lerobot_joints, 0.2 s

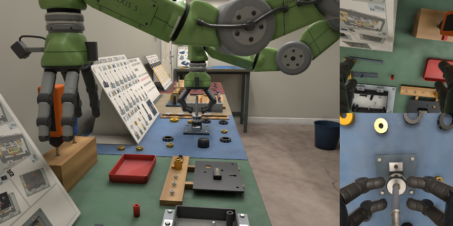R joints -9 -27 61 73 129 135 -69, 429 -145 67, 1 -2 -100, -88 -47 0, 28, tips 19 -22 131, 18 22 131, -18 22 131, -18 -22 131. L joints 42 -35 92 59 116 153 -164, 345 435 178, 0 0 -100, 54 -84 0, 126, tips 18 74 147, 18 -74 147, -18 -74 147, -18 74 147. Torso joints 799. Base. Camera -80 744 306, 56 -80 -23, -82 -58 -1
{"right_j1.pos": -9.4, "right_j2.pos": -27.3, "right_j3.pos": 60.8, "right_j4.pos": 73.2, "right_j5.pos": 128.7, "right_j6.pos": 134.6, "right_j7.pos": -69.0, "right_grip.pos": 22, "right_thumb_x.pos": 18.5, "right_thumb_y.pos": -22.3, "right_thumb_z.pos": 130.7, "right_index_x.pos": 18.4, "right_index_y.pos": 21.9, "right_index_z.pos": 130.7, "right_middle_x.pos": -18.4, "right_middle_y.pos": 22.3, "right_middle_z.pos": 130.6, "right_ring_x.pos": -18.4, "right_ring_y.pos": -21.9, "right_ring_z.pos": 130.7, "left_j1.pos": 42.1, "left_j2.pos": -35.5, "left_j3.pos": 91.7, "left_j4.pos": 58.5, "left_j5.pos": 115.5, "left_j6.pos": 153.1, "left_j7.pos": -163.6, "left_grip.pos": 100, "left_thumb_x.pos": 18.4, "left_thumb_y.pos": 74.0, "left_thumb_z.pos": 146.6, "left_index_x.pos": 18.4, "left_index_y.pos": -74.1, "left_index_z.pos": 146.5, "left_middle_x.pos": -18.4, "left_middle_y.pos": -74.1, "left_middle_z.pos": 146.5, "left_ring_x.pos": -18.4, "left_ring_y.pos": 74.1, "left_ring_z.pos": 146.5, "t1.pos": 799.3, "forward.pos": 0.0, "left.pos": 0.0, "turn_left.pos": 0.0}

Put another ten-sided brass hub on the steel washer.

{"right_j1.pos": -9.7, "right_j2.pos": -29.6, "right_j3.pos": 69.0, "right_j4.pos": 71.6, "right_j5.pos": 122.8, "right_j6.pos": 142.9, "right_j7.pos": -74.4, "right_grip.pos": 23, "right_thumb_x.pos": 18.5, "right_thumb_y.pos": -22.8, "right_thumb_z.pos": 130.7, "right_index_x.pos": 18.4, "right_index_y.pos": 22.4, "right_index_z.pos": 130.6, "right_middle_x.pos": -18.4, "right_middle_y.pos": 22.8, "right_middle_z.pos": 130.5, "right_ring_x.pos": -18.4, "right_ring_y.pos": -22.5, "right_ring_z.pos": 130.6, "left_j1.pos": 42.1, "left_j2.pos": -35.5, "left_j3.pos": 91.6, "left_j4.pos": 58.6, "left_j5.pos": 115.6, "left_j6.pos": 153.1, "left_j7.pos": -163.6, "left_grip.pos": 100, "left_thumb_x.pos": 18.4, "left_thumb_y.pos": 74.0, "left_thumb_z.pos": 146.6, "left_index_x.pos": 18.4, "left_index_y.pos": -74.1, "left_index_z.pos": 146.5, "left_middle_x.pos": -18.4, "left_middle_y.pos": -74.1, "left_middle_z.pos": 146.5, "left_ring_x.pos": -18.4, "left_ring_y.pos": 74.1, "left_ring_z.pos": 146.5, "t1.pos": 799.3, "forward.pos": -0.1, "left.pos": -0.1, "turn_left.pos": 0.0}
